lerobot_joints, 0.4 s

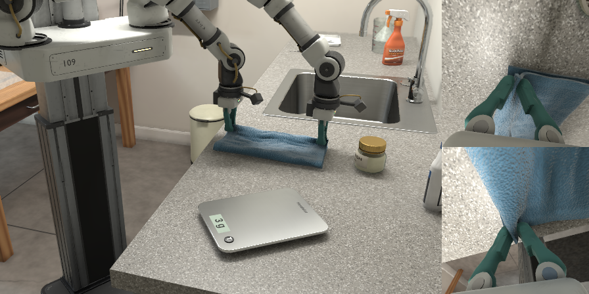R joints -58 73 4 65 -5 42 34, 313 261 30, 0 0 -100, 49 -87 0, 5. L joints 21 75 -5 61 7 45 1, 532 389 31, -1 0 -100, 48 -88 0, 3. Torso joints 845. Camera 1234 -520 538, -70 57 -43, 63 78 0
{"right_j1.pos": -57.9, "right_j2.pos": 72.5, "right_j3.pos": 3.5, "right_j4.pos": 65.3, "right_j5.pos": -5.1, "right_j6.pos": 42.1, "right_j7.pos": 33.6, "right_grip.pos": 7, "left_j1.pos": 20.9, "left_j2.pos": 74.6, "left_j3.pos": -5.3, "left_j4.pos": 60.7, "left_j5.pos": 7.2, "left_j6.pos": 45.2, "left_j7.pos": 1.4, "left_grip.pos": 5, "t1.pos": 845.0}

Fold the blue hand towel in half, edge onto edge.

{"right_j1.pos": -58.0, "right_j2.pos": 72.7, "right_j3.pos": 3.5, "right_j4.pos": 65.0, "right_j5.pos": -4.9, "right_j6.pos": 42.5, "right_j7.pos": 34.0, "right_grip.pos": 56, "left_j1.pos": 20.8, "left_j2.pos": 74.5, "left_j3.pos": -5.3, "left_j4.pos": 61.0, "left_j5.pos": 7.2, "left_j6.pos": 45.0, "left_j7.pos": 1.4, "left_grip.pos": 56, "t1.pos": 845.0}
